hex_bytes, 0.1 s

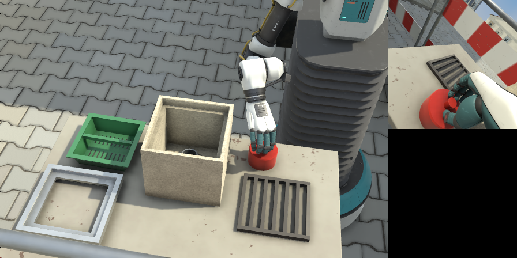R 217 1073 977, 3 99 -12, 23 -12 -97, 27, tips 15 27 124, 21 68 125, 4 69 125, -12 71 122, -28 73 109. Base. Camera 1145, 0 72 70, 100 0 0

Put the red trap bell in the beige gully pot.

800800800800800800A7780380C7F9800800800800800800800800800800800800800800800
